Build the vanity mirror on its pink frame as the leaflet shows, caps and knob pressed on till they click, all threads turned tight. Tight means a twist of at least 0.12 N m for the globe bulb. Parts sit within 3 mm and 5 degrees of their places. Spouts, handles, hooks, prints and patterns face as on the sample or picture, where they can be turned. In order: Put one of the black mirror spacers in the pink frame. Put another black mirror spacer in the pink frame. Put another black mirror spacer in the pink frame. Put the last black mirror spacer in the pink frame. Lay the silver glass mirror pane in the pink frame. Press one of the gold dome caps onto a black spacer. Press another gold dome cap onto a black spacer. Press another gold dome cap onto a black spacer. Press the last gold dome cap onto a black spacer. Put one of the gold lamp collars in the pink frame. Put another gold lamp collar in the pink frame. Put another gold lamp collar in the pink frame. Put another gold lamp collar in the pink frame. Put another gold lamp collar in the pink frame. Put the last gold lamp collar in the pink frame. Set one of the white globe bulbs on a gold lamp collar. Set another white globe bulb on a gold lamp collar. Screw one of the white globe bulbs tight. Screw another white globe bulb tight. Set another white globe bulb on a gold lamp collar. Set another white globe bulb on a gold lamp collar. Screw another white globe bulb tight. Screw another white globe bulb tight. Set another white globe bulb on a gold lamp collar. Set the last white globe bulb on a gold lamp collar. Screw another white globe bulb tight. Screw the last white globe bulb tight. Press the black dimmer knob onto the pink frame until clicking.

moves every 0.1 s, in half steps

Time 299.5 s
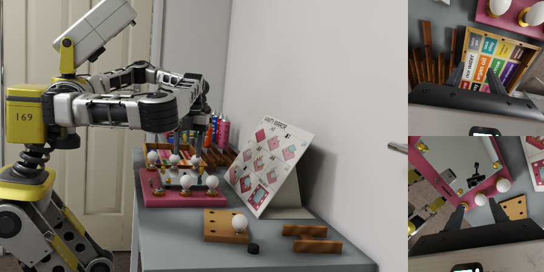C511 R493573541500600500599500485058e475533473 L496581638499600500402500479051e432518670

R556518411500474500500
R556518411500474500500
R555516412500474500500
R555518412500474500500
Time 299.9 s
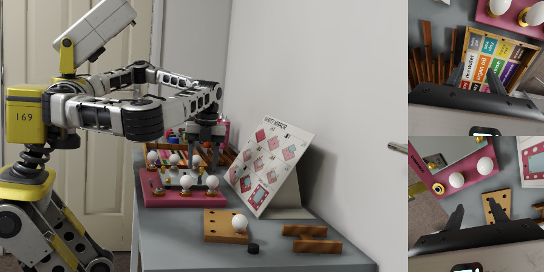C511 R504577524500600500600500502058e469536461 L496581638499600500402499479051e432518670

R555518412499474498500
R554518410499474498500e479502474
R554518410500474500500e481500479
R555516412500474500500e485498484
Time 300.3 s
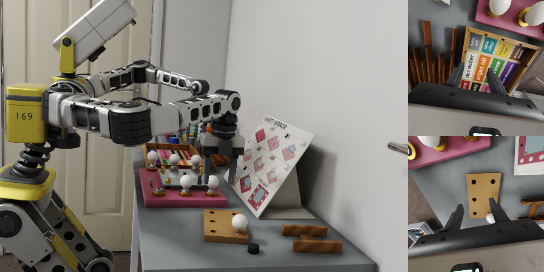C511 R517581502499600500597500524058e464537455 L496581638500600500402500479051e432518670

R555516415499474498500e494502492
R551514420499476498500
R541518433500480500500
R531518449499484498500
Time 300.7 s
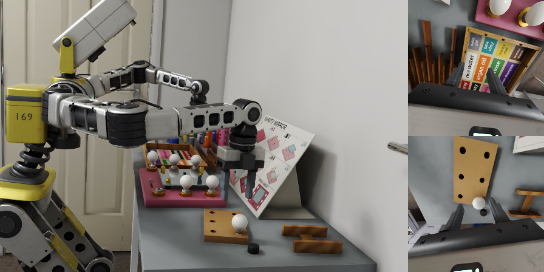C511 R527584486499600500592500538058e463538454 L496581638500600500402500479051e432518670

R517522471499490498500
R507524489
R502520499500498500500
R500512500
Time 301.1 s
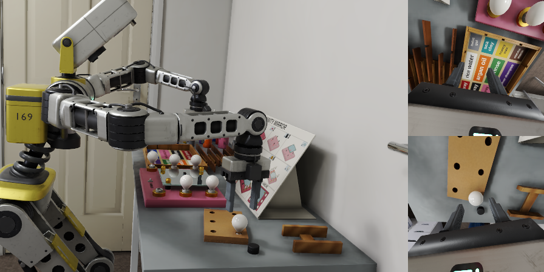C511 R530589481500600500590500544058e463539454 L496581638499600500402499479051e432518670

hold
hold
hold
R500508503
R500516503
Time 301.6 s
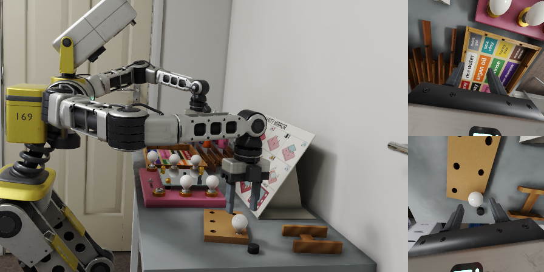C511 R530590481500600500590500544058e463540454 L496581638499600500402499479051e432518670

R498520501
R500522500
R500522500
R500522500
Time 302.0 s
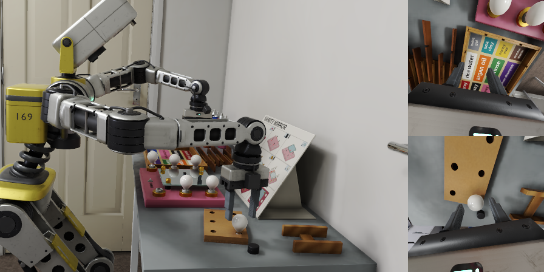C511 R530595481500600500590500544058e463541454 L496581638499600500402499479051e432518670

R500522500
R500520500
R500514500
R500510500
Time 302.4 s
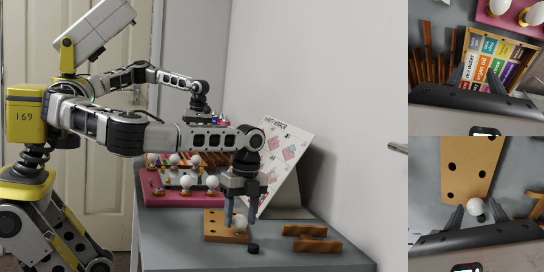C511 R530599481500600500590500544058e463543454 L496581638499600500402499479051e432518670

hold
hold
hold
R500500500500500500477
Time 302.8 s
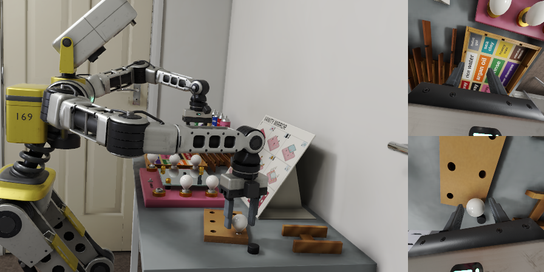C511 R530600481500600500590500544058e463543454 L496581638499600500402499479051e432518670

hold
hold
hold
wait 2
R500478500 L486498483500492500500
